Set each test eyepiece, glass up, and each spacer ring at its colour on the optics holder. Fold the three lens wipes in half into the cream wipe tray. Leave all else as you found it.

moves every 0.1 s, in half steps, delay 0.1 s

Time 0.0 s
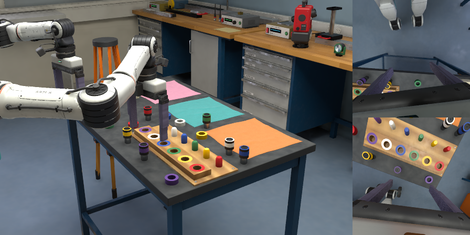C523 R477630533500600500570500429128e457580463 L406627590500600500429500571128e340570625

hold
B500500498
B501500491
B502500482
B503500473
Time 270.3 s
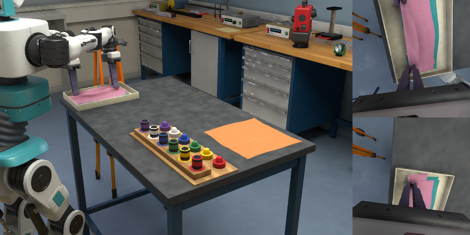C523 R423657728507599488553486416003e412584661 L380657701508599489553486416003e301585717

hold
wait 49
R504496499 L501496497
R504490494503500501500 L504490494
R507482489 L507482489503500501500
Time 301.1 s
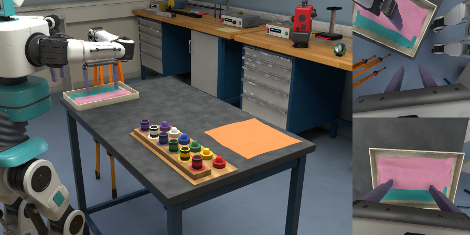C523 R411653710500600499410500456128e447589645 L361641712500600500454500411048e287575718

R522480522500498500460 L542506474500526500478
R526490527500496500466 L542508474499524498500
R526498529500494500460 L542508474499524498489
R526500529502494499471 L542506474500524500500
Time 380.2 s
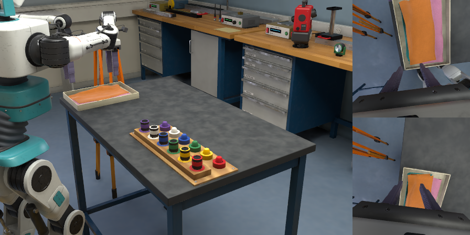C523 R420641731500600500553500415043e430582657 L373639704500600501553500415074e298574717

R461510477 L449486464
R456510474498500501480 L441484460498500501516
R455512472 L440480456
R455516472 L442476458499500503512
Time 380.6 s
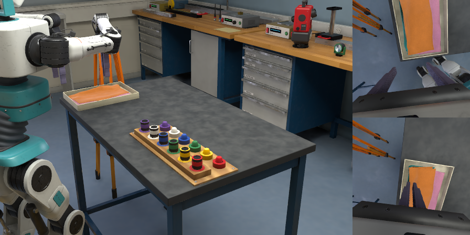C523 R411643726500600500553500415000e433586655 L361636695501600500553500415110e288572718

R461526477 L459466463
R467534481 L474460471499500503505
R477538486 L485466480
R487536492 L494476487
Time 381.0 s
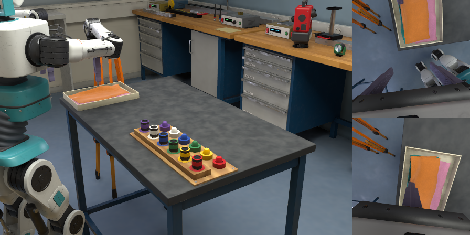C523 R403649721500600500553500415000e434591653 L353629688500600500553500415128e284568717

R492530496 L498488494500500500500
R495520497
R496514499
R497512503 L500500500
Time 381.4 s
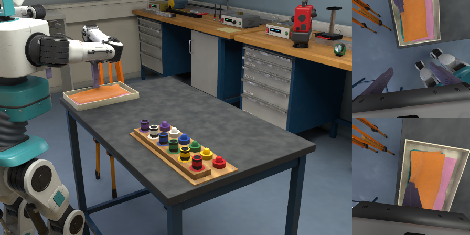C523 R401655720500600499553499415000e434594653 L353626687500600501553500415128e284567717

R497512505
R498512507
R496512508
R496510506
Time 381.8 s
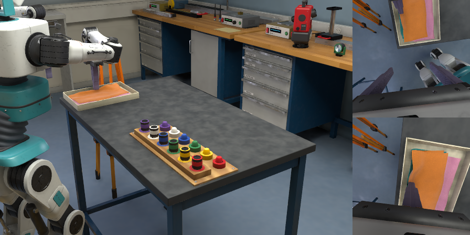C523 R401657721500600499553499415000e432595654 L353626687500600500553500415128e284567717

R497510503
R499510503
R499508503
hold
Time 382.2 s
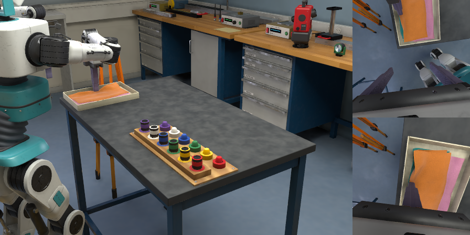C523 R400659722500600499553499415000e431595654 L353626687500600500553500415128e284567717

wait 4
R500502500
hold
R500502500
hold
hold
hold
R500504500
hold
R500502500
hold
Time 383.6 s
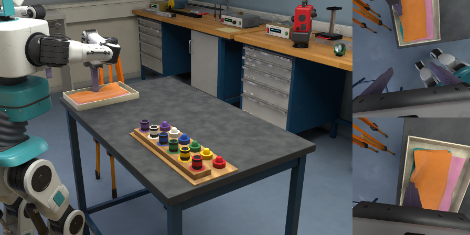C523 R400660722500600499553500415000e431595654 L353626686500600500553500415128e284567717

hold
R500496500
R500490500
R501478502
R500470500
R501464497
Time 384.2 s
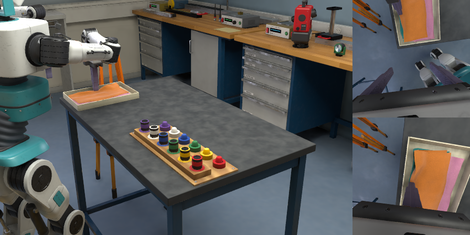C523 R400657722500600500553500415000e431593654 L353626687500600500553500415128e284567717

R505460496500500500512
R507460496
R510460493500500500535
R512462492
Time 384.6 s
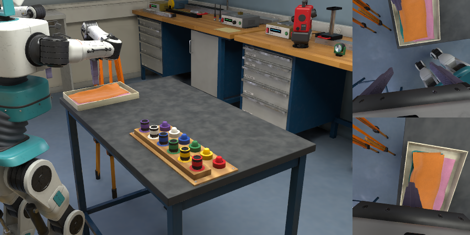C523 R401648721500600500553500415004e434589654 L353626687500600500553500415128e284567717

R515464489500500500538
R513468489
R512472492500500500507
R509478495
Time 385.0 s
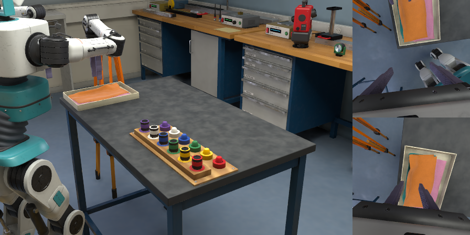C523 R404640719500600500553500415060e437586652 L353626686500600500553500415128e284567717

R505486496
R503494497
hold
hold
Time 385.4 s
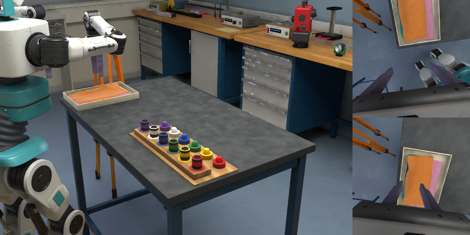C523 R405638718500600500553500415060e438585652 L353626687500600500553500415128e284567717

hold
R505496490500500500506
R510488478500500500518
R519480460e543478471
R523476448500500500535e555468461
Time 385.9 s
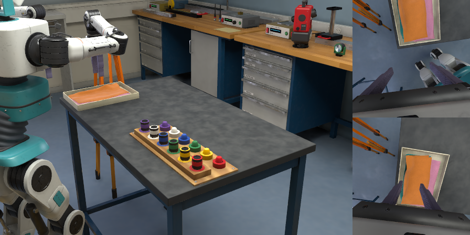C523 R407636715500600500553500415061e443583649 L353626687500600500553500415128e284567717

R529470434e562464451
R527468422498500501518e562466444
R524470412e558468439 Le500496500
R519474410498500501516e551464437
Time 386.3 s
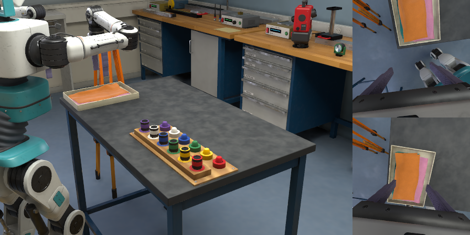C523 R413629699500600501553501415112e457576637 L353626687500600500553500415128e284567717

R512480408e545470437
R506482408
R502486407
R497490406
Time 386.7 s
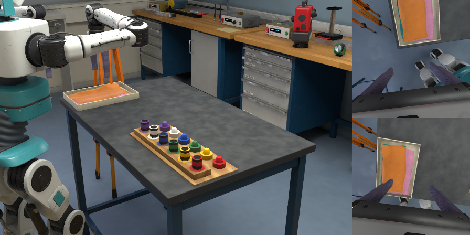C523 R415625682501600501553501415128e464572626 L353626687500600500553500415128e284567717

R495492405
R495492405
R497492404
R495490407
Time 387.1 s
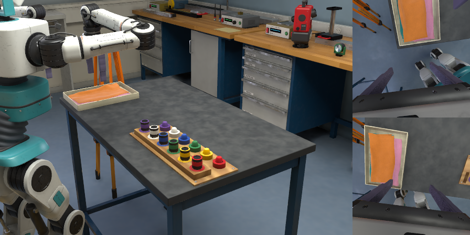C523 R415623658500600501553501415128e472572609 L353626687500600500553500415128e284567717

R495492418
R496494430
R498496448
R497496465
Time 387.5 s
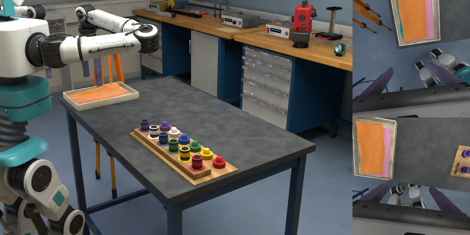C523 R414622641500600501553501415128e475571599 L353626687500600500553500415128e284567717

R499498484
hold
R500500500
Re500496500
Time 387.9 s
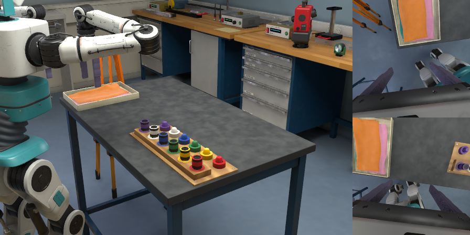C523 R414621638500600501553500415128e475571597 L353626687500600500553500415128e284567717

hold
hold
hold
hold
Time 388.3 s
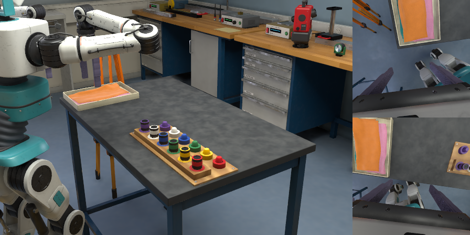C523 R414621638500600500553500415128e475571597 L353626687500600500553500415128e284567717

hold
hold
hold
hold
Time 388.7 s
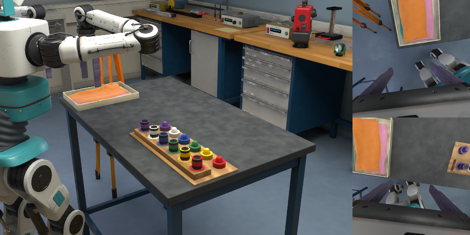C523 R414621638500600500553500415128e475571597 L353626687500600500553500415128e284567717

hold
hold
hold
hold
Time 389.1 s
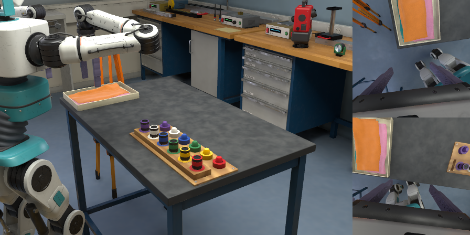C523 R414621638500600500553500415128e475571597 L353626687500600500553500415128e284567717

done
